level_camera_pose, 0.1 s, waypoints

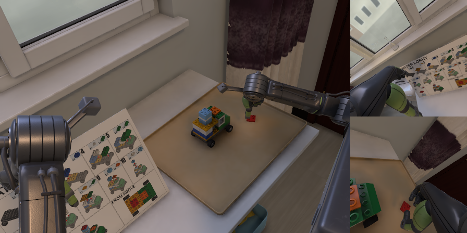R 193 784 854, 0 100 -1, 19 1 98, 15, tips 17 25 106, 18 66 107, 6 44 74, -10 40 65, -22 39 59. L -278 469 339, 0 100 0, 84 0 -54, 96, tips 15 12 123, 21 -106 124, 4 -106 125, -13 -107 122, -28 -104 102. Base. Camera 835, -6 67 74, 100 9 0
R548696463500600499519501598015t500500500i500500500m500500500r500500500l500500500 L431617335500600500584500446096t500500500i500500500m500500500r500500500l500500500 B500500500

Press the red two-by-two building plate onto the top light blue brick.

R552700465501600499525501597011t501505499i501496498m500500499l500500499 L430617335500600500584500446096
